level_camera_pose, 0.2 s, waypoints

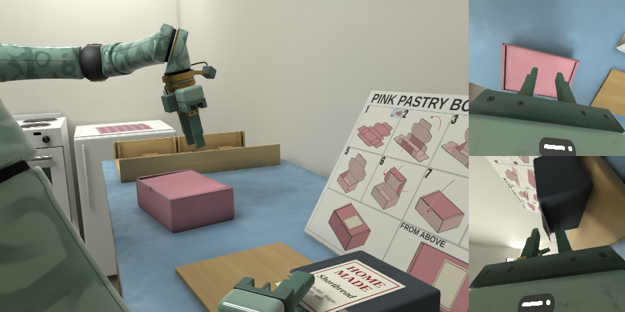R 58 232 395, 50 0 87, 0 100 0, 29. L -93 152 936, 18 98 10, 50 0 -87, 36. Base. Camera 317, -1 20 98, 100 4 0
R515558349550500587500600500029 L477538484518598510550500413036 B500500500

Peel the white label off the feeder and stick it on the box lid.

R515558349550500587500600500006
